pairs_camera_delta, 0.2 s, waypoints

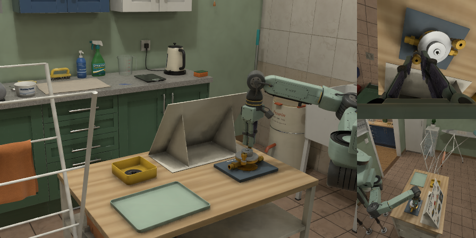R 288 86 1595, -2 95 32, -67 22 -71, 21. Base. Camera 681, 3 -95 -31

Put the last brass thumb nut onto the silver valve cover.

position x=+0 y=+2 z=+1 rotation rx=-0.1 ry=+0.0 rz=+0.0 grip=-4 | base forward=+0 left=+0 turn_left=+0.0
